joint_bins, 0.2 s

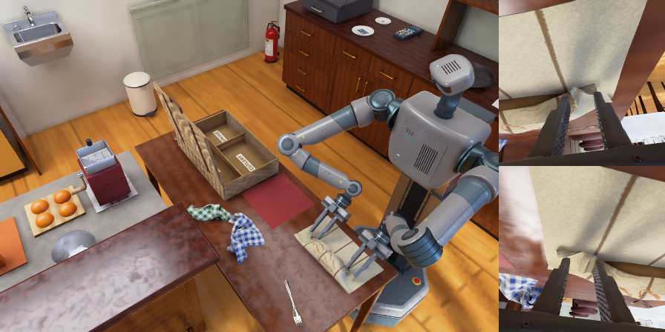R joints 62 30 -113 133 3 -100 110, 500 -114 32, 73 0 -68, 0 100 0, 35. L joints 89 8 -147 133 -163 93 -29, 502 107 33, 73 0 -69, 0 100 0, 35. Torso joints 792. Base. Camera 1257 481 1403, -39 -58 -71, -82 58 -1

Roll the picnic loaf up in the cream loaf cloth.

129 129 132 137 140 124 128 79 128 136 136 137 133 126 120 78 128 128 128 128
